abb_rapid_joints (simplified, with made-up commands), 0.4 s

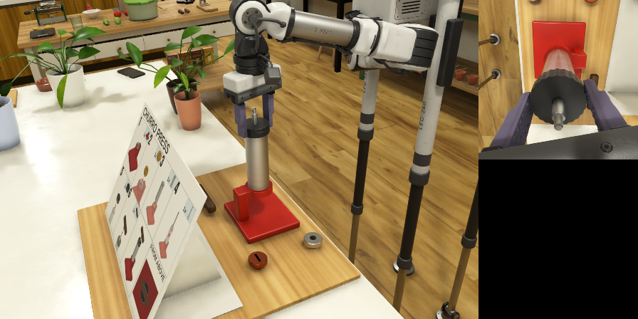R joints -79 107 75 82 75 106 61, 684 321 254, 0 0 -100, 93 37 0, 58. Torso joints 677. Base. Camera 912 1082 648, -21 -83 -51, -96 28 -7
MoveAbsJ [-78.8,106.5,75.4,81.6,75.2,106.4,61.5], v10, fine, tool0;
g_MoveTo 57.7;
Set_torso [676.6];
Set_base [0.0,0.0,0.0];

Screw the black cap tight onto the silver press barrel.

MoveAbsJ [-79.0,106.9,75.5,81.7,74.8,106.1,115.5], v10, fine, tool0;
g_MoveTo 49.8;
